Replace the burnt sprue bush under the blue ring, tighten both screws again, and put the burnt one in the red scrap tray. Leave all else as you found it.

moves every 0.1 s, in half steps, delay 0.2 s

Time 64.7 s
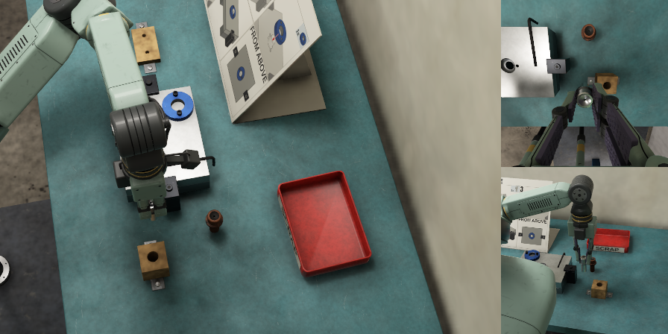C564 R470824404501600499521499402024e435797480

R499502626e402498558
R500504620e415508548
R501508607e421500535
R501522568e445500521
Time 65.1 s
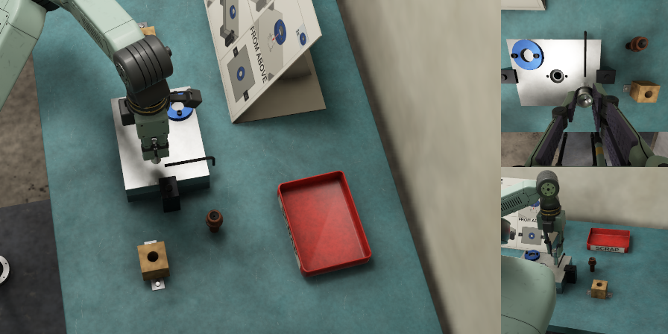C564 R470825432500600499521499402024e414799494

R500536529e476512514
R501532507e494514508
R499522502
R500512500
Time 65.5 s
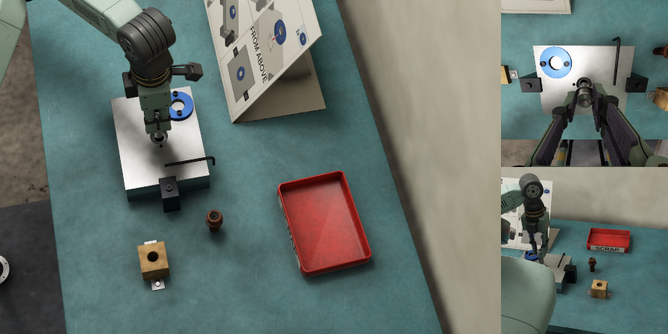C564 R470831441500600500521500402024e407801498

R501508498
R500508500
R500508500
hold
